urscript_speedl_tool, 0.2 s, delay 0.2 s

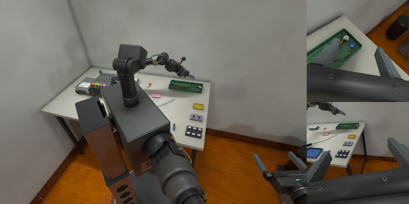R 401 556 307, 1 19 98, 100 -7 0, 110. L 260 710 1125, 78 57 25, 31 -1 -95, 70. Base. Camera 910, -4 66 75, 100 6 0

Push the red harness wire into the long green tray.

halt
